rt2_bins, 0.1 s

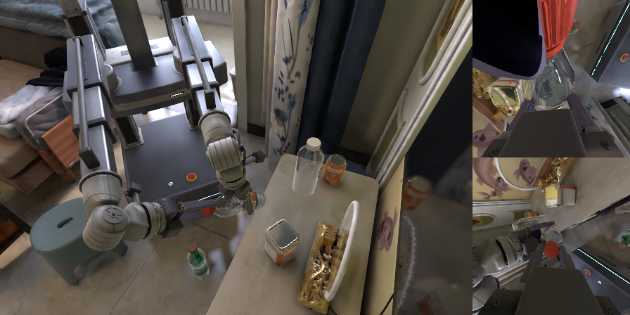R 659 36 243, -25 75 -61, -2 -63 -77, 31. L 624 143 153, -6 17 -98, -95 -32 0, 53. Camera 1020 2 809, -64 21 -74, 36 93 -4

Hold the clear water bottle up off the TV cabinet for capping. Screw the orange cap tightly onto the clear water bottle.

0 128 128 128 123 140 117 174 128 128 128 128 128 128 103
